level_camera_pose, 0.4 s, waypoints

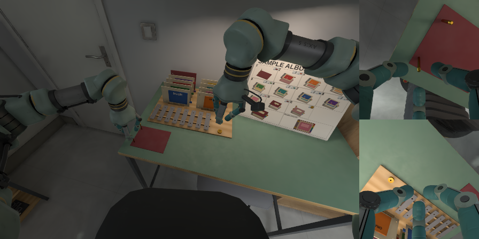R 140 331 322, 0 100 0, -100 0 6, 16, tips 0 -17 146, 13 7 146, -13 7 146. L -212 482 378, 0 100 0, 70 0 71, 36, tips 0 26 147, 22 -12 146, -22 -13 146. Base. Camera 559, 0 73 69, 100 0 0
R535583331500600500400500506016t500500500i500500500m500500500 L447620344500600500570500571036t500500500i500500500m500500500 B500500500

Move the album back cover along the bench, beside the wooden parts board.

R535583331500600500400500506021t500498501i503502501m497502501 L447622344500600500570500571031t500494500i496502500m504502500
